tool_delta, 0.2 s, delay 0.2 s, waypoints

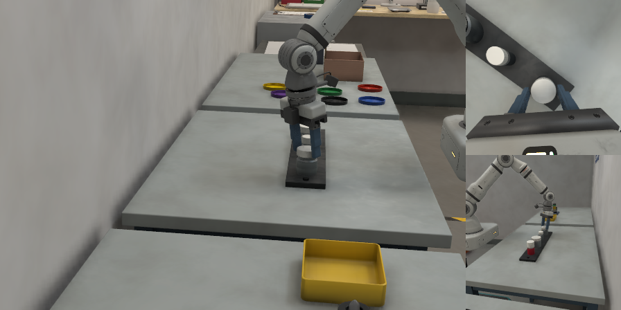R 182 465 1535, 15 98 10, 57 0 -82, 56. Base. Camera 539, 1 30 95, 100 -2 0

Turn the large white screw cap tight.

R501501502516496411500 B500500500
